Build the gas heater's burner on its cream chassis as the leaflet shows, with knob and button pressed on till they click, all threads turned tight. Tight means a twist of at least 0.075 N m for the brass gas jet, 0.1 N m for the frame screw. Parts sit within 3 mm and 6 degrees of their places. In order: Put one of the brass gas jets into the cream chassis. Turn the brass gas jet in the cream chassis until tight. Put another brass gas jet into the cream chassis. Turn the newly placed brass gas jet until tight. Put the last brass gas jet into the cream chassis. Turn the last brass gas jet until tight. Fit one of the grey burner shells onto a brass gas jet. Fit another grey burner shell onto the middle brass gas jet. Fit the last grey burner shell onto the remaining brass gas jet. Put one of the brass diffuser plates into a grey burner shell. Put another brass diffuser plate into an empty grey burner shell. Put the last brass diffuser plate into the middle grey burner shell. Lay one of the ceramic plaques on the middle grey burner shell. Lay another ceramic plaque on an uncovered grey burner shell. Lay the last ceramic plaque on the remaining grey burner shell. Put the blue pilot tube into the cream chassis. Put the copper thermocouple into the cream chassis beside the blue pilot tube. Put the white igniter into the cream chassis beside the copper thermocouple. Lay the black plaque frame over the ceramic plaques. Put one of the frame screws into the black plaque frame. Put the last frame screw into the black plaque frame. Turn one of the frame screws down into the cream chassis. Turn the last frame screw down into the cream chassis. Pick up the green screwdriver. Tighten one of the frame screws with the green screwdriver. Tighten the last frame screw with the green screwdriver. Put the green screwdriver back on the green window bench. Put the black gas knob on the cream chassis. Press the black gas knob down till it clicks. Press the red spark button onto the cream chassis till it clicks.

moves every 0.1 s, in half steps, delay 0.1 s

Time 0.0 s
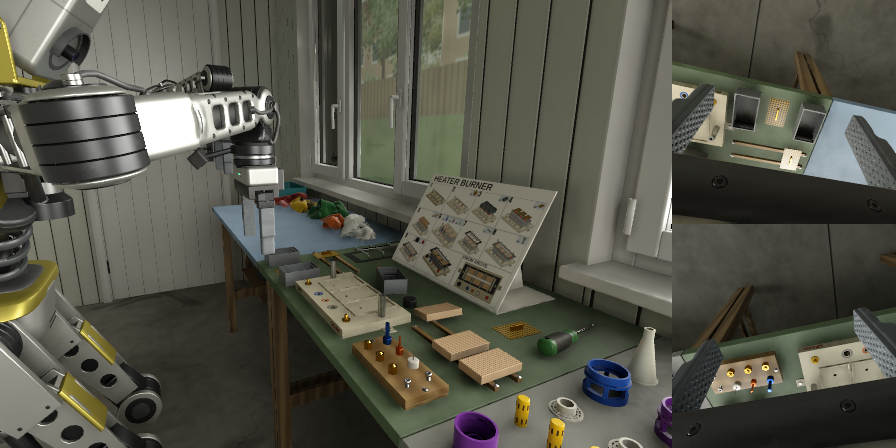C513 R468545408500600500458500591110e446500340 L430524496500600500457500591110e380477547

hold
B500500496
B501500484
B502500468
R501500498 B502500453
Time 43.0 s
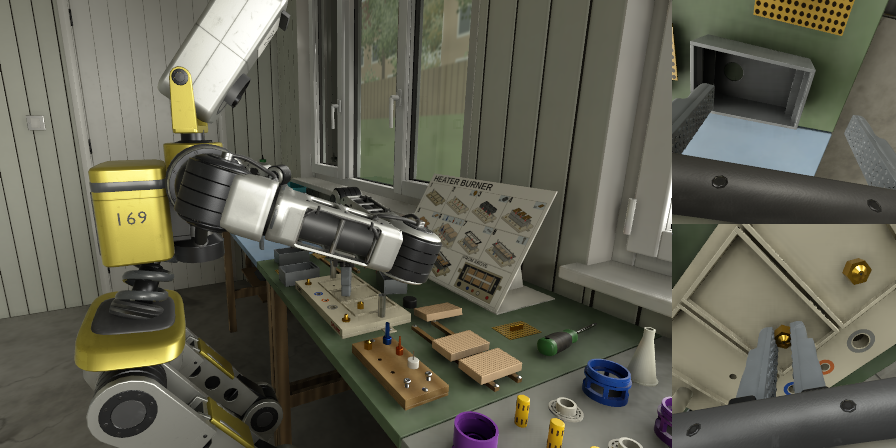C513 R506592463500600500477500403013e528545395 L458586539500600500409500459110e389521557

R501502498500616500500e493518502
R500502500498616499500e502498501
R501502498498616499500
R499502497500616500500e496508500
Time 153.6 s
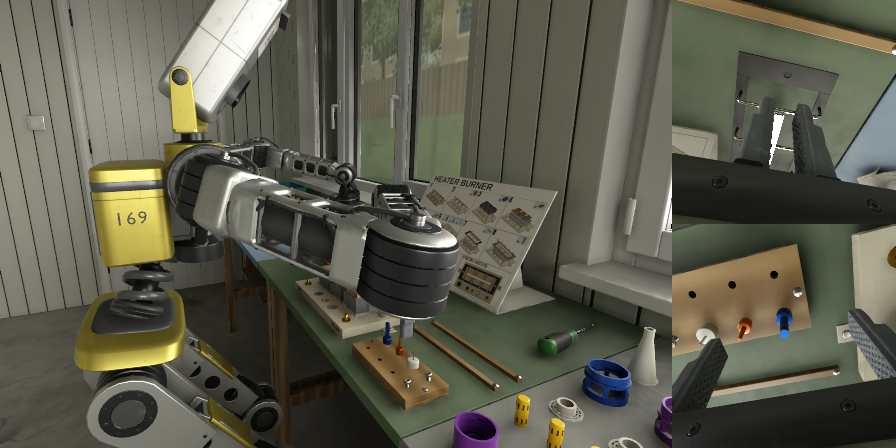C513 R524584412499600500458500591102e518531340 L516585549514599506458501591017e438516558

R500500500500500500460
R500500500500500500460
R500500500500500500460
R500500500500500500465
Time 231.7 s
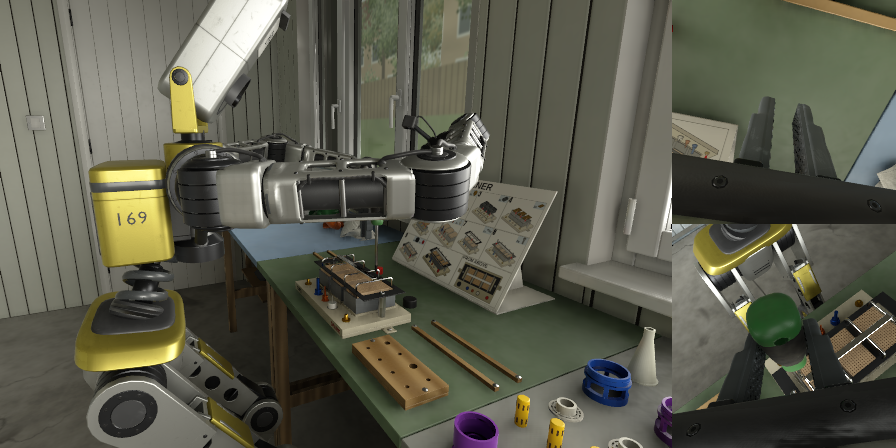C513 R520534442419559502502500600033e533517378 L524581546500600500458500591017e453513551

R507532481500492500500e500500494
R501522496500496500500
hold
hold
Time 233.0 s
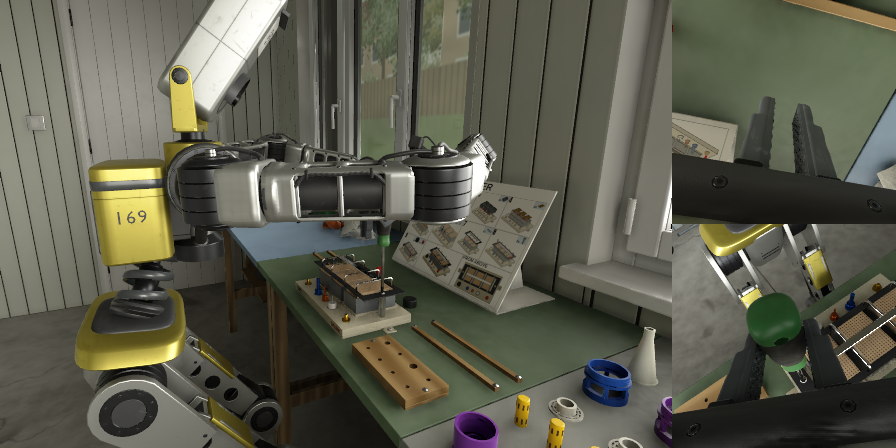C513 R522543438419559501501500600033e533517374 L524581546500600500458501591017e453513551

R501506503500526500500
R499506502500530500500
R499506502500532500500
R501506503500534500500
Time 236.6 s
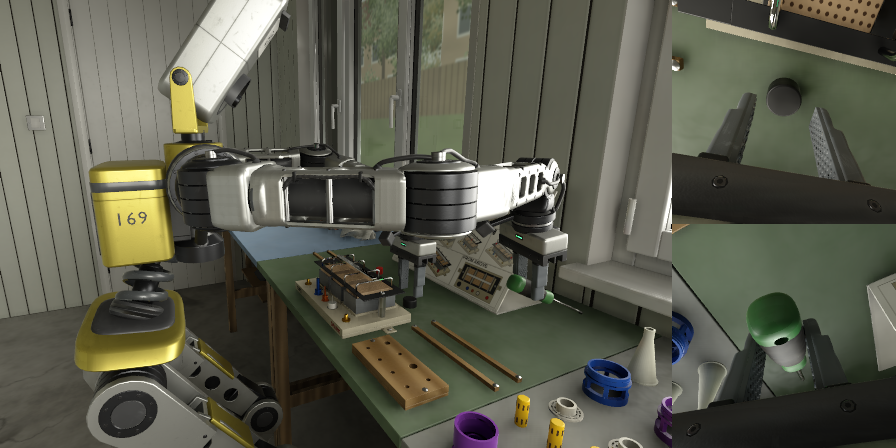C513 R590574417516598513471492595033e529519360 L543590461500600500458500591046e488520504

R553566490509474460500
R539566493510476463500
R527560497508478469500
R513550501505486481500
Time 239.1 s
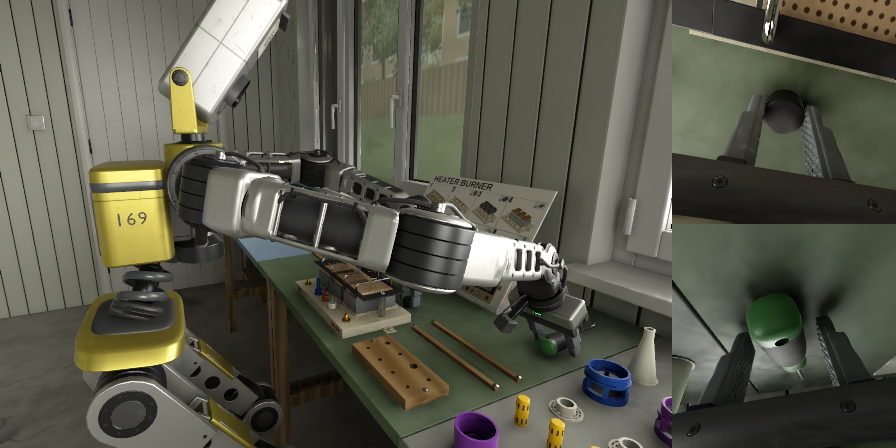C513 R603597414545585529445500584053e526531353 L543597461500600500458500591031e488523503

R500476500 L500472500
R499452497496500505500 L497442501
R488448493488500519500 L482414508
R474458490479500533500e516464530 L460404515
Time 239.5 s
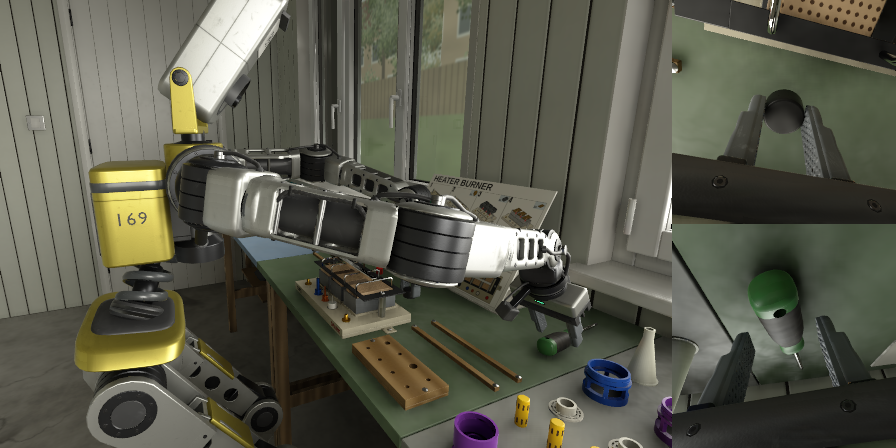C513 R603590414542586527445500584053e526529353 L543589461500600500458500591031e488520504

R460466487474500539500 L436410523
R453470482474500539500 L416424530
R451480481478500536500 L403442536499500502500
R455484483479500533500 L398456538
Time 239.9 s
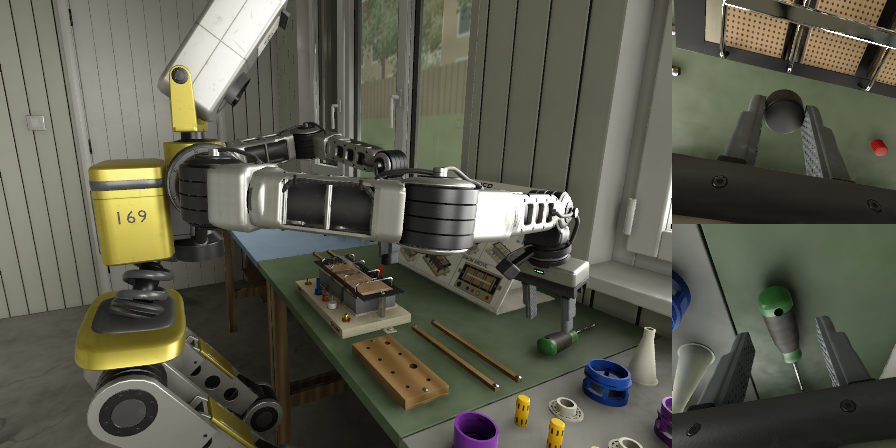C513 R595583410517598511445500584053e529522359 L528570466501600500458500591031e482506517

R466490487484500526500 L391470540e439464575
R478492491489500517500 L388482541
R490496494 L387496543
R496498499 L388508541499500502500
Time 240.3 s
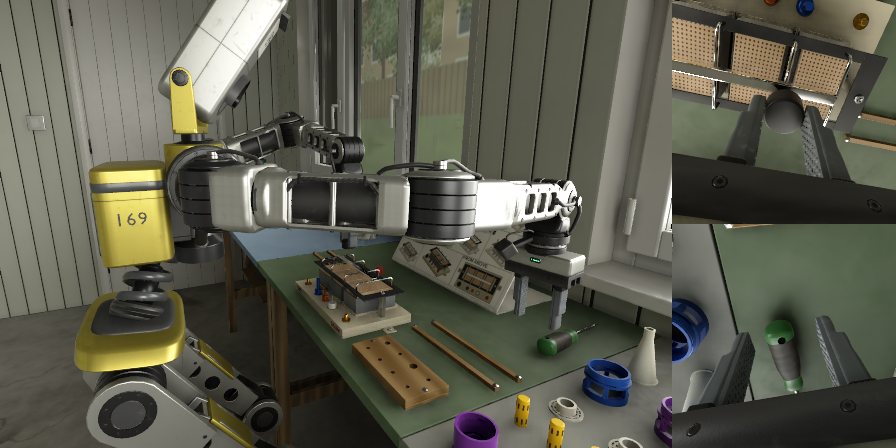C513 R588581408501600500445500584053e530521364 L505565474501600500458500591031e469499534

L396534537
L411558532
L443578521
L476584508e506538507
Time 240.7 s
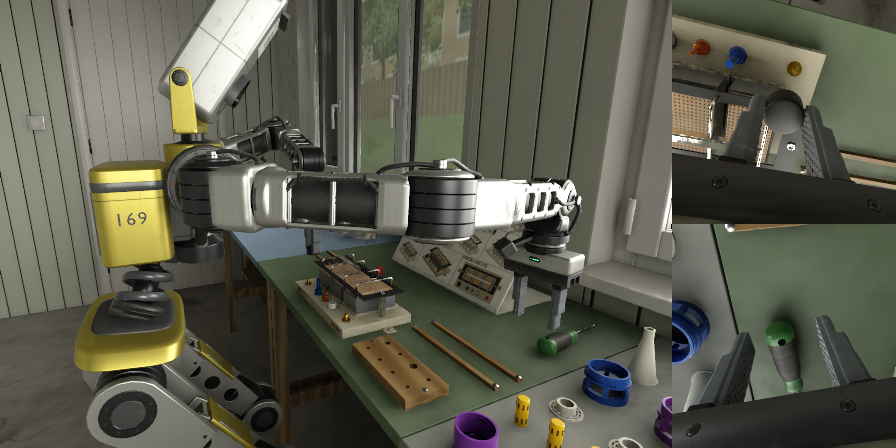C513 R588581408501600500445500584053e530520364 L484573482500600500458500591031e457501546

L493572502
L500548500
L500524500
L500508500
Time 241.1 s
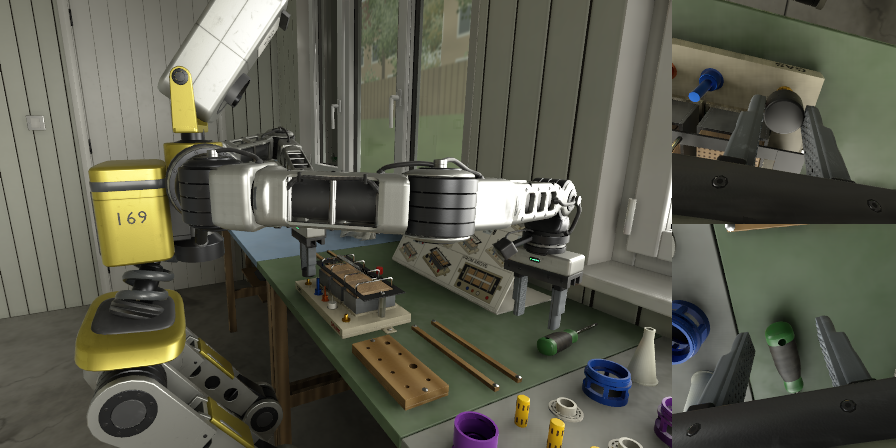C513 R588581408501600500445500584053e530520364 L483586482500600500458500591031e459509546

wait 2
L500500500
L500502500
L500506500
L500510500
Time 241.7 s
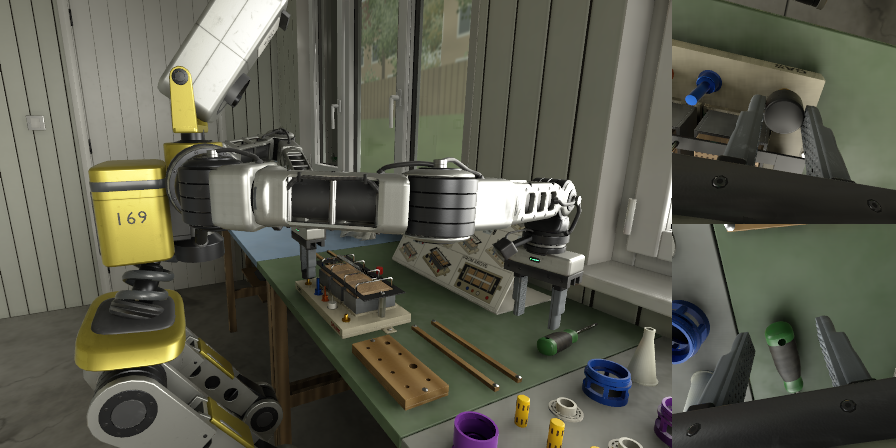C513 R588581408501600500445500584053e530520364 L483587482500600500458500591031e459509546

L500510500
L500510500
L500512500
L500512500
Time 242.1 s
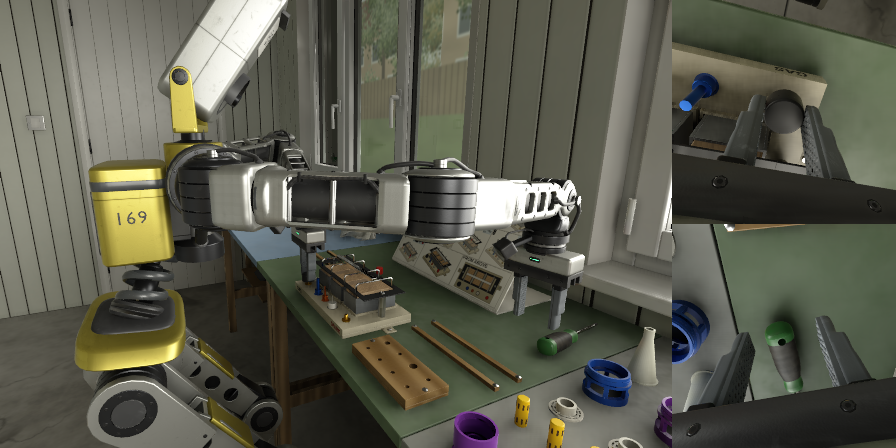C513 R588581408501600500445500584053e530520364 L483589482500600500458500591031e459511546

L500508500
L500504500
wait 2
L500506500
L500510500
L500514500
L500518500500500500500
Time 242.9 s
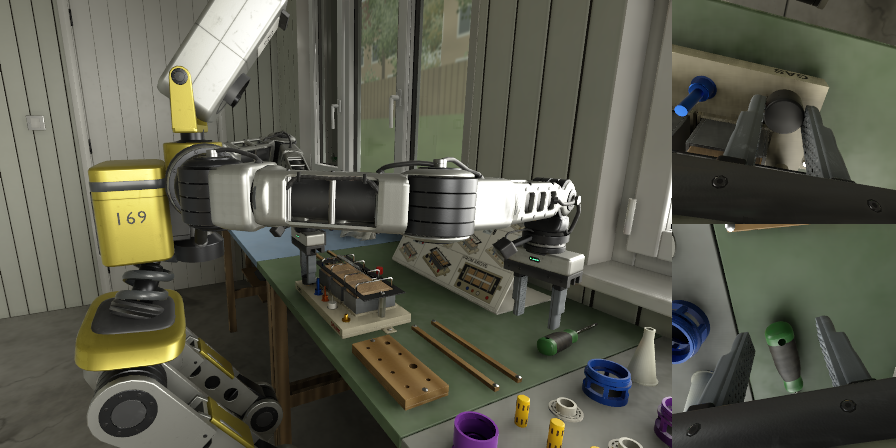C513 R588581408501600500445500584053e530520364 L483591482500600500458500591031e460512546

L500522500
R502502501499500502500 L500526500
hold
hold
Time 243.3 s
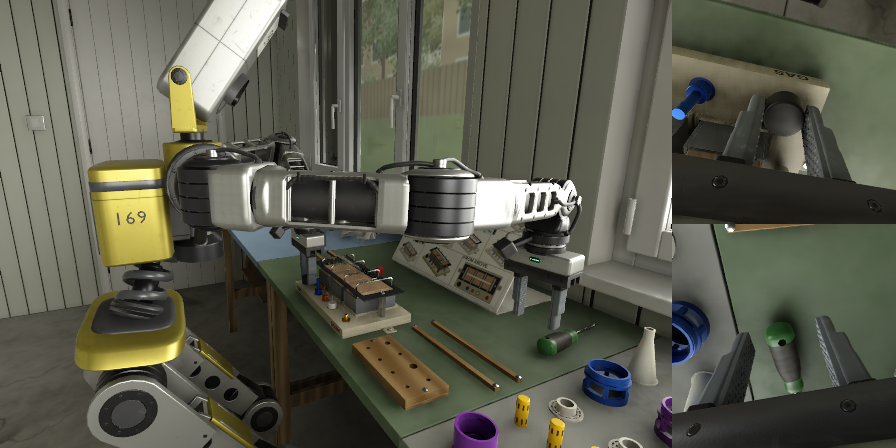C513 R588581408500600500445500584053e530520364 L483592482501600500458500591031e460512546

hold
L500508500
L500502500
L500500500
R500498500
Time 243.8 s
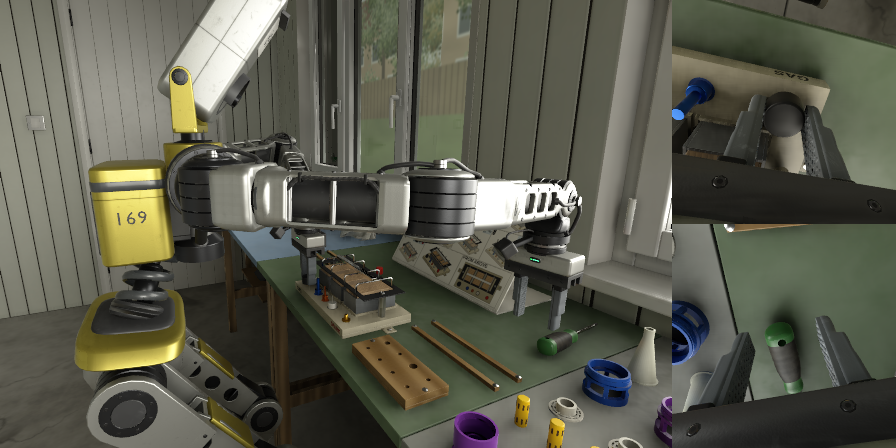C513 R588581408500600500445500584053e531520364 L483592482500600500458500591031e460513546

hold
L500500500
L500500500500500500510
L500500500500500500508
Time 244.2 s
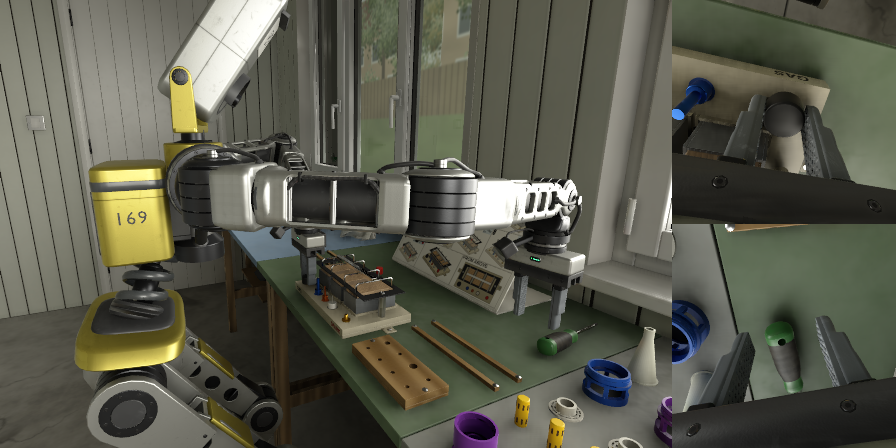C513 R588581408500600500445500584053e531520364 L483592482500600500458500591031e460513546

L500498500
L500490500
L500482500
L500478500
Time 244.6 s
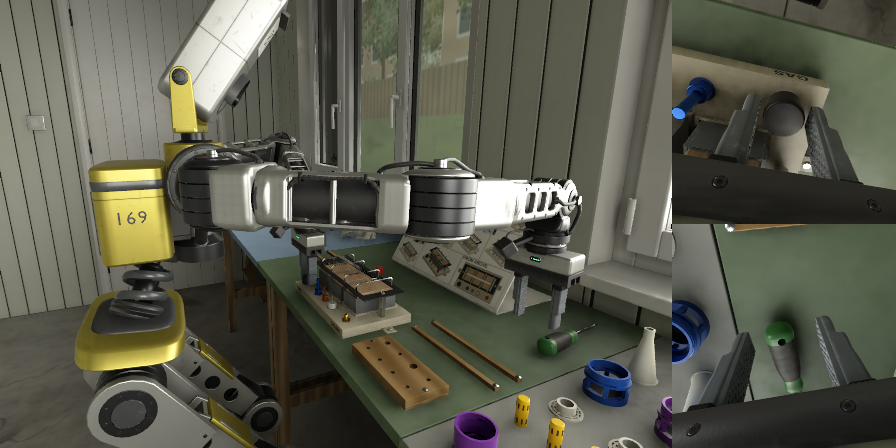C513 R588581408500600500445500584053e531520364 L483591482500600500458500591039e460512546

L500480500
L500488500
hold
hold
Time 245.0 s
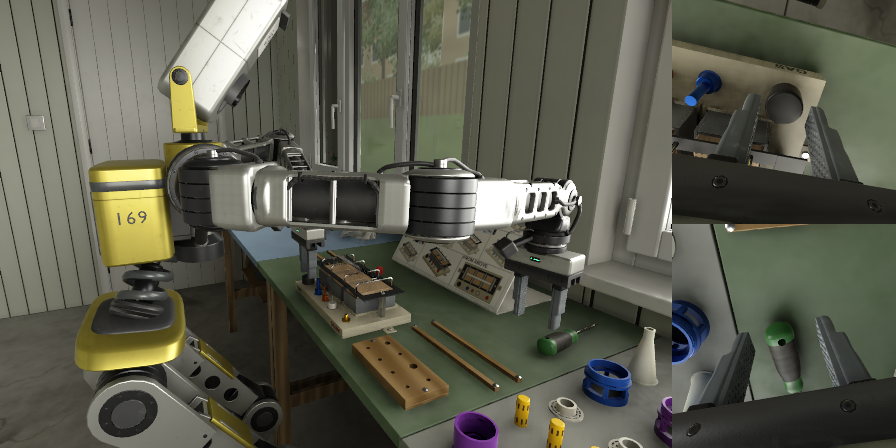C513 R588581408500600500445500584053e531520364 L483587482500600500458500591039e459510546

L500500500500500500461
hold
hold
hold
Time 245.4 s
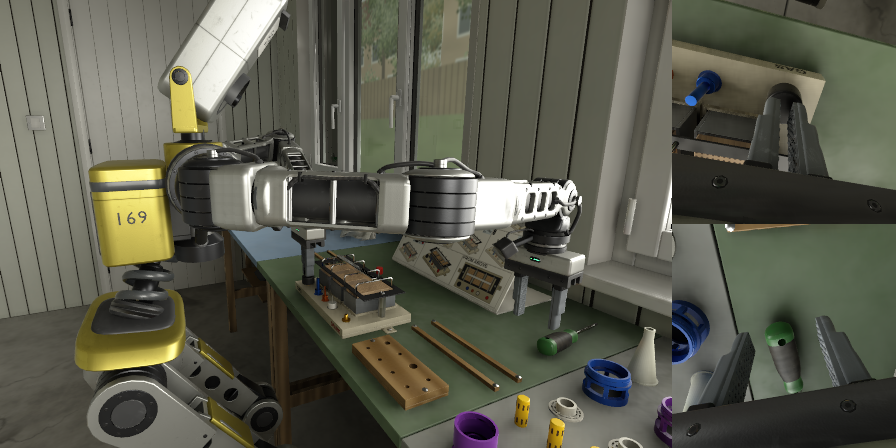C513 R588581408500600500445500584053e531520364 L483587482500600500458500591000e459510546

hold
L500506500
L500510500
L500514500
L500514500
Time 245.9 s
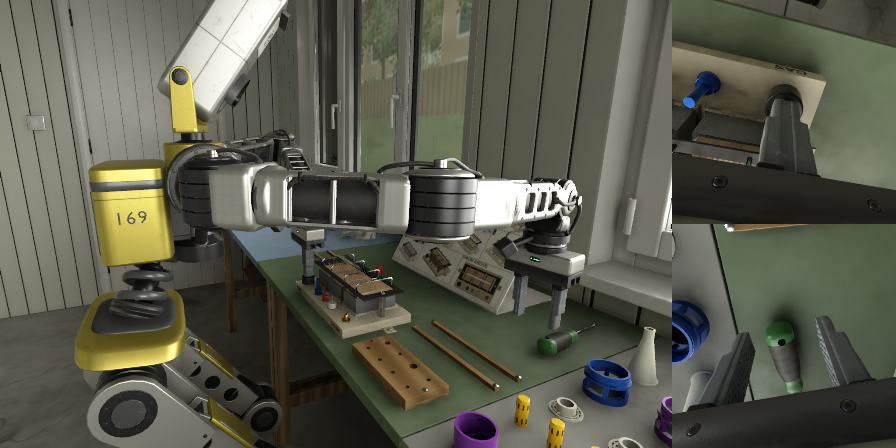C513 R588581408500600500445500584053e531520364 L483588482500600500458500591000e459511546

L500520500
L500524500
L500530500
L500532500
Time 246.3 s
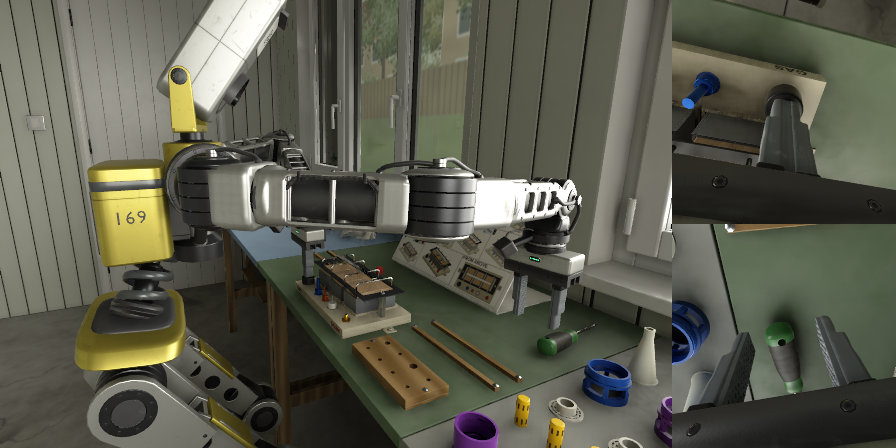C513 R588581408500600500445500584053e531520364 L483588482500600500458500591000e459511546

L500534500e505514498
Re503494497 Le505514498
hold
hold
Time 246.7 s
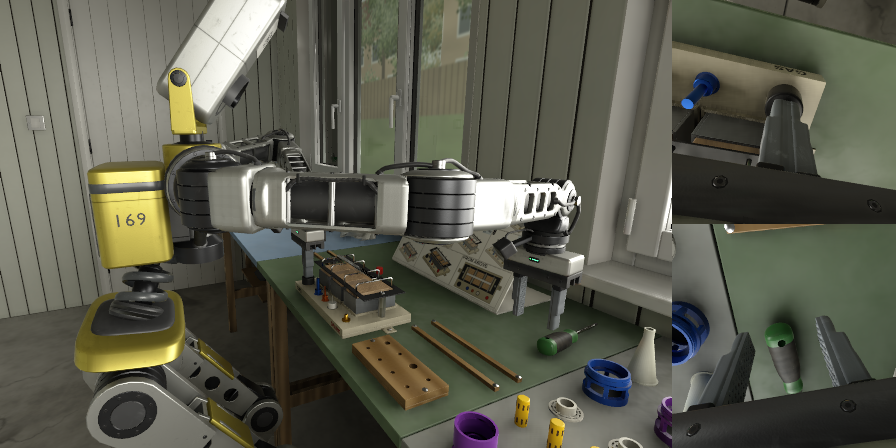C513 R588581408500600500445500584053e531520364 L483588482500600500458500591000e459510546

L500520500
R502502501 L500508500
L500496500
L500484500
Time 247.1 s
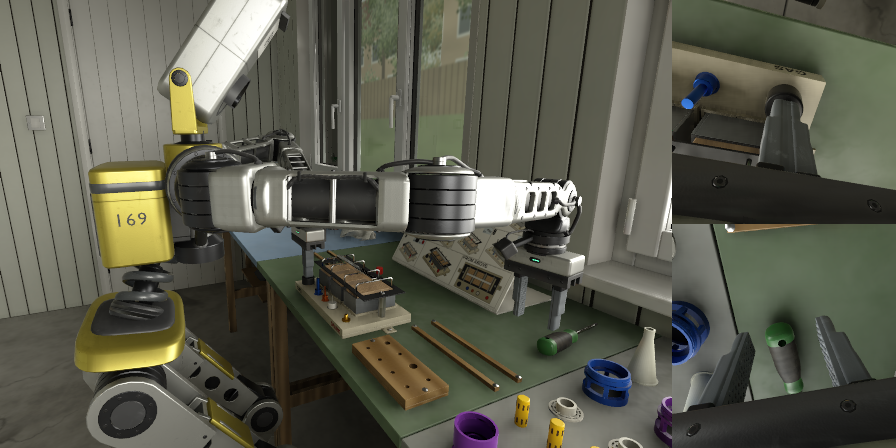C513 R588581408500600500445500584053e531520364 L483588482500600500458500591000e459510546

L500482500
L500492500
hold
hold
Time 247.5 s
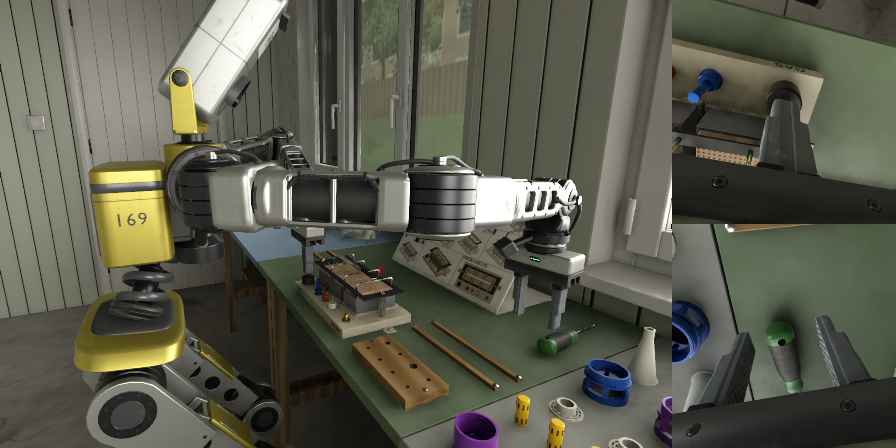C513 R588581408500600500445500584053e531520364 L483586482500600500458500591000e458509547

L500474500500500500536
L504446501
L523426513
L545424528e476460506
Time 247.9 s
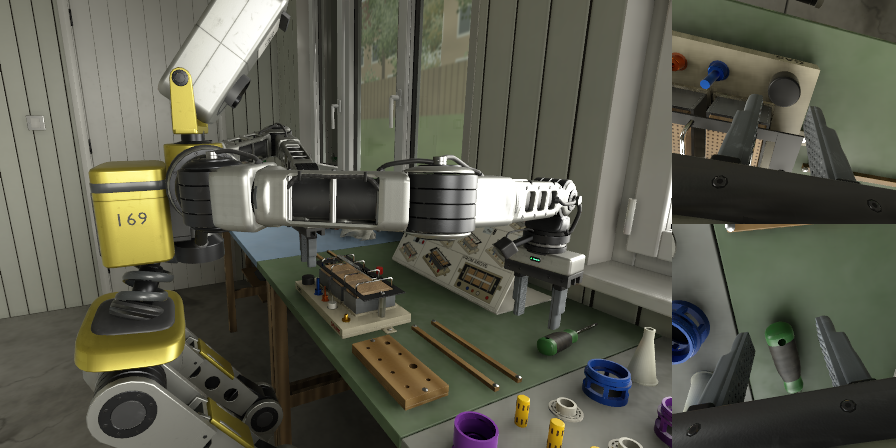C513 R588581408500600500445500584053e531520364 L483578483500600500458500591036e457506547

L568442545e481474505
L584468554e495494502
L593494559e507510498
L594510562e517518494
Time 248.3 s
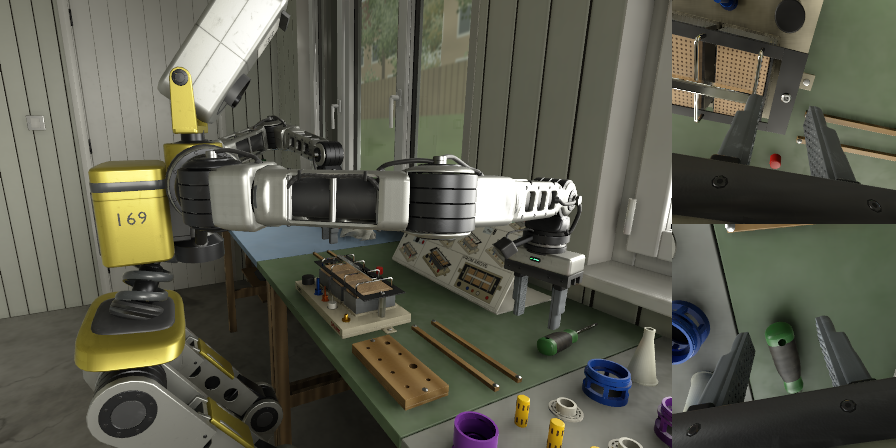C513 R588581408500600500445500584053e531519364 L499568492500600500458500591036e453501548

L594524562e523520490
L593534559
L588548555
L581558550
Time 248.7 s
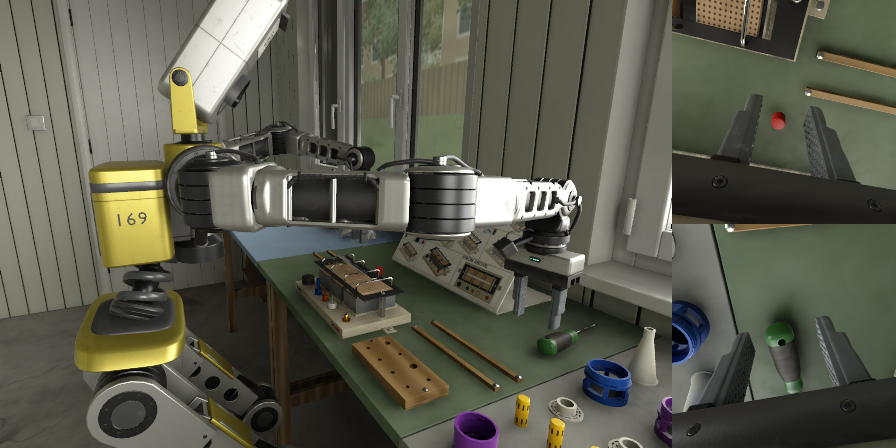C513 R588581408500600500445500584053e531520364 L518573505500600500458500591036e458505546

L563566541
L545570528
L523560513
L507544505
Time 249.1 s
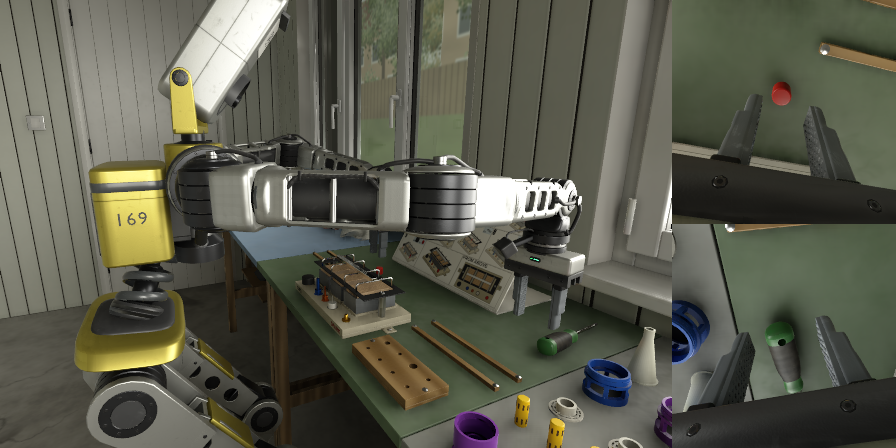C513 R588581408500600500445500584053e531519364 L530586513499600500458500591036e465514541

L500524500
hold
L501502498
hold
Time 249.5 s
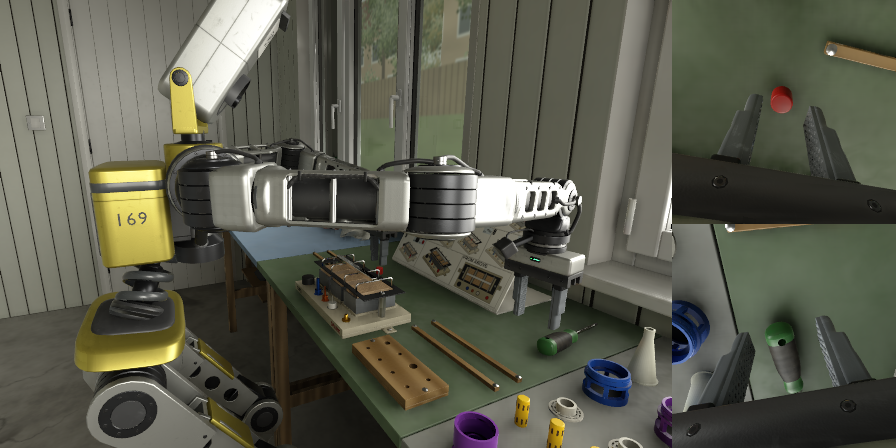C513 R588581408500600500445500584053e531519364 L531590513500600500458500591036e466517541

L500504500
L503514499
L504526500
L503530499
L500526500
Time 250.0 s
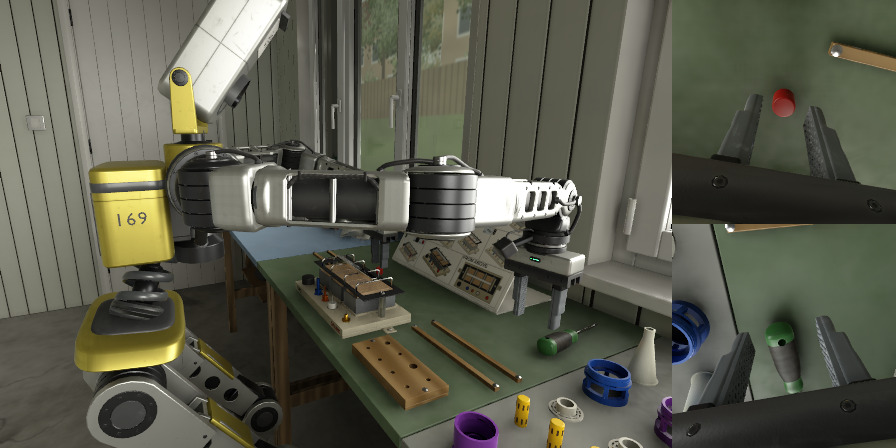C513 R588581408500600500445500584053e531520364 L531593513500600500458500591036e467518540

L500514500
hold
hold
L500500500500500500464
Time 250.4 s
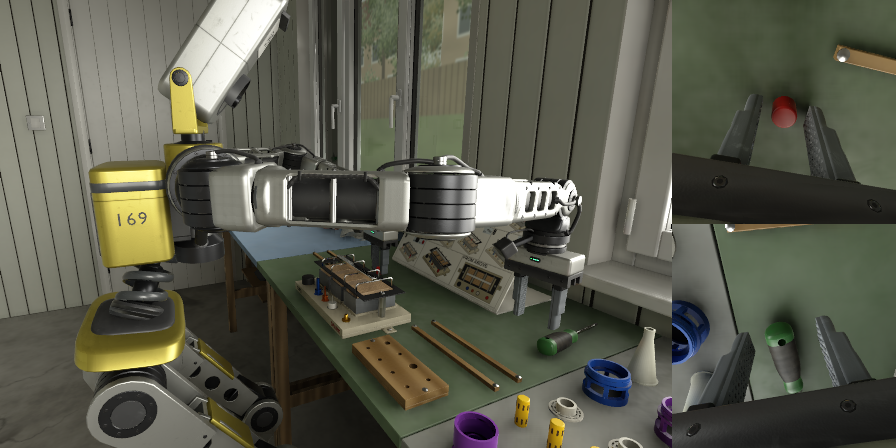C513 R588581408500600500445500584053e531520364 L531597513500600500458500591036e468520540

hold
hold
hold
L500496500
L500470500
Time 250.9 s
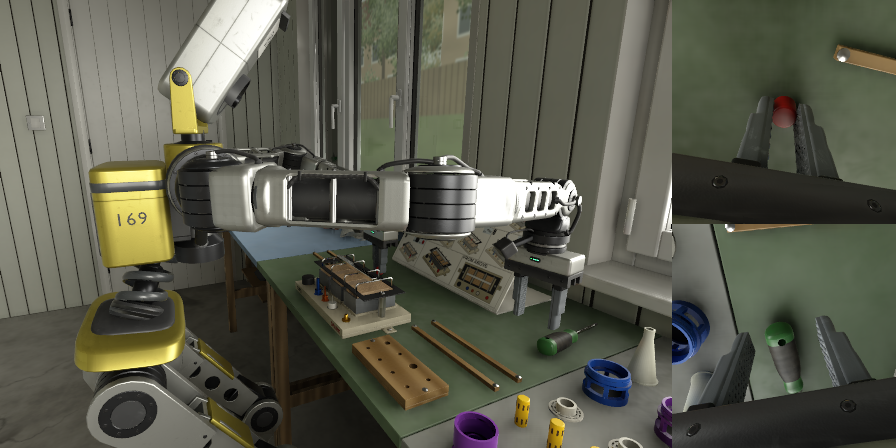C513 R588581408500600500445500584053e531520364 L531597513500600500458500591019e468520540

L498440493
L492418471e496450500
L482410446
L474416422
